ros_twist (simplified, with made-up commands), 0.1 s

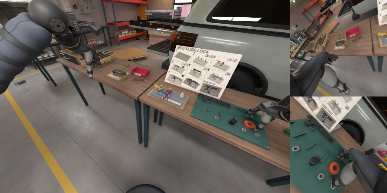R 386 -566 36, 0 1 -100, 89 -45 0, 71, tips 15 4 124, 24 90 126, 6 90 125, -10 40 66, -21 39 60. L 574 203 249, 0 0 -100, -100 0 0, 96, tips 15 12 123, 21 -106 124, 4 -106 125, -13 -107 122, -28 -104 102. Base. Camera 134 -5 453, 75 -5 -66, -6 -100 0

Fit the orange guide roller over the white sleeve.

right_twist: {linear: {x: 0.011, y: 0.000, z: -0.039}, angular: {x: 0.00, y: 0.00, z: 0.00}}
right_gripper: {position: 0.060}
right_thumb: {thumb_x: 0.000, thumb_y: 0.000, thumb_z: 0.000}
right_index: {index_x: 0.000, index_y: 0.000, index_z: 0.000}
right_middle: {middle_x: 0.000, middle_y: 0.000, middle_z: 0.000}
right_ring: {ring_x: 0.000, ring_y: 0.000, ring_z: 0.000}
right_little: {little_x: 0.000, little_y: 0.000, little_z: 0.000}
left_twist: {linear: {x: 0.000, y: 0.000, z: 0.000}, angular: {x: 0.00, y: 0.00, z: 0.00}}
left_gripper: {position: 0.096}
left_thumb: {thumb_x: 0.000, thumb_y: 0.000, thumb_z: 0.000}
left_index: {index_x: 0.000, index_y: 0.000, index_z: 0.000}
left_middle: {middle_x: 0.000, middle_y: 0.000, middle_z: 0.000}
left_ring: {ring_x: 0.000, ring_y: 0.000, ring_z: 0.000}
left_little: {little_x: 0.000, little_y: 0.000, little_z: 0.000}
cmd_vel: {linear: {x: 0.000, y: 0.000}, angular: {z: 0.00}}
